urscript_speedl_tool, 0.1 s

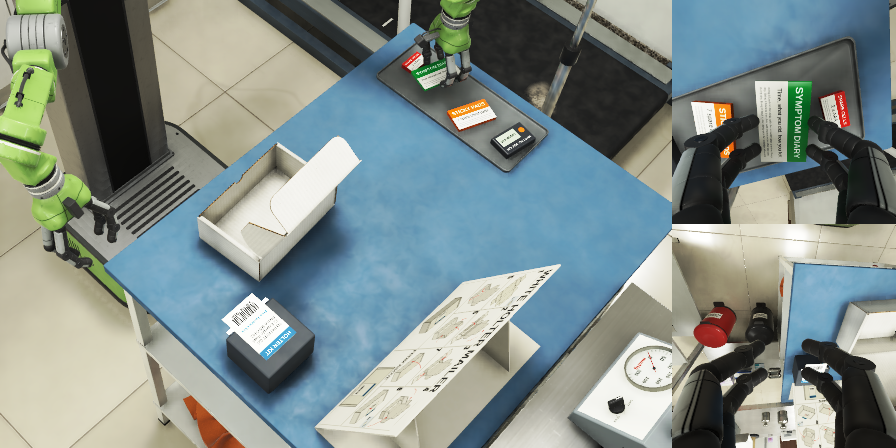R -321 1358 800, 32 94 -14, 61 -10 78, 40, tips 18 -28 146, 18 28 147, -18 28 147, -18 -28 147. L 338 1519 1377, 0 100 0, -47 0 88, 53, tips 19 34 147, 18 -36 146, -18 -35 146, -18 35 146. Base. Camera 1581, 6 84 53, 100 -7 0

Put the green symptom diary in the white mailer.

speedl(in_tool([-0.001, -0.060, -0.001, 0.00, 0.00, 0.00]), a=5) # right
rq_move(174) # right
set_thumb([0.000, 0.000, 0.000]) # right
set_index([0.000, 0.000, 0.000]) # right
set_middle([0.000, 0.000, 0.000]) # right
set_ring([0.000, 0.000, 0.000]) # right
speedl(in_tool([0.238, -0.046, -0.067, 0.11, 0.03, -0.35]), a=5) # left
rq_move(177) # left
set_thumb([0.000, 0.000, 0.000]) # left
set_index([0.000, 0.000, 0.000]) # left
set_middle([0.000, 0.000, 0.000]) # left
set_ring([0.000, 0.000, 0.000]) # left
set_base([0.000, 0.000, 0.00])
